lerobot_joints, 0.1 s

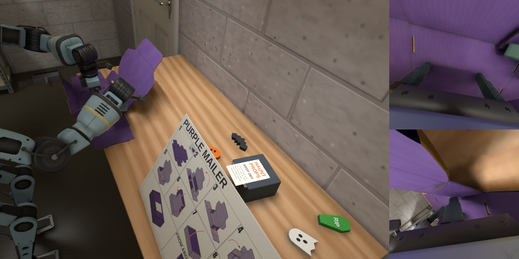R joints 70 7 -34 74 -114 81 -135, 574 13 33, 1 71 -71, -20 -69 -70, 0. L joints 88 24 -71 94 63 -97 63, 503 98 15, 1 0 -100, -2 -100 0, 110. Torso joints 398. Base. Camera 419 -890 677, 39 63 -67, 88 -48 6
{"right_j1.pos": 69.5, "right_j2.pos": 7.4, "right_j3.pos": -33.9, "right_j4.pos": 73.9, "right_j5.pos": -114.3, "right_j6.pos": 80.7, "right_j7.pos": -134.7, "right_grip.pos": 0, "left_j1.pos": 87.5, "left_j2.pos": 24.1, "left_j3.pos": -71.3, "left_j4.pos": 94.2, "left_j5.pos": 62.7, "left_j6.pos": -96.5, "left_j7.pos": 63.0, "left_grip.pos": 100, "t1.pos": 397.6, "forward.pos": 0.0, "left.pos": 0.0, "turn_left.pos": 0.0}

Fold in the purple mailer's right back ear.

{"right_j1.pos": 67.8, "right_j2.pos": 9.5, "right_j3.pos": -33.5, "right_j4.pos": 78.6, "right_j5.pos": -113.9, "right_j6.pos": 81.7, "right_j7.pos": -133.0, "right_grip.pos": 0, "left_j1.pos": 86.9, "left_j2.pos": 24.1, "left_j3.pos": -71.6, "left_j4.pos": 94.0, "left_j5.pos": 62.8, "left_j6.pos": -96.2, "left_j7.pos": 62.9, "left_grip.pos": 100, "t1.pos": 397.2, "forward.pos": 0.0, "left.pos": 0.1, "turn_left.pos": 0.0}
